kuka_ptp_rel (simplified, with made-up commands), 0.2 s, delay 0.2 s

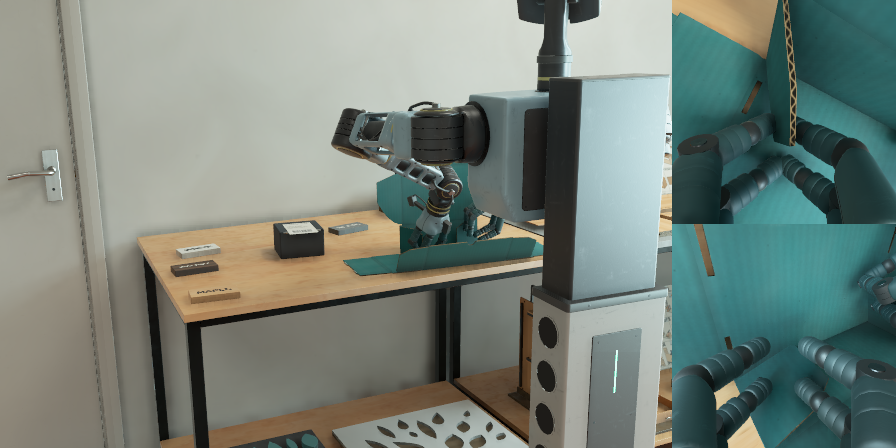R joints 69 48 -88 91 92 -46 -46, 542 -116 51, 24 51 -82, 5 84 54, 20, tips 19 -18 131, 19 19 131, -19 16 131, -19 -18 131. L joints 89 17 -117 94 -124 62 27, 524 38 23, 46 2 -89, 37 -91 17, 0, tips 19 1 129, 19 -12 130, -19 -7 127, -19 3 129. Torso joints 690. Base. Camera -1174 868 545, 92 -32 -23, -33 -94 -3

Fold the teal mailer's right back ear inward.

R: PTP_REL {A1 -3.42, A2 7.57, A3 2.59, A4 2.53, A5 6.30, A6 1.02, A7 -8.72}
R: GRIP(19.5)
L: GRIP(0.3)
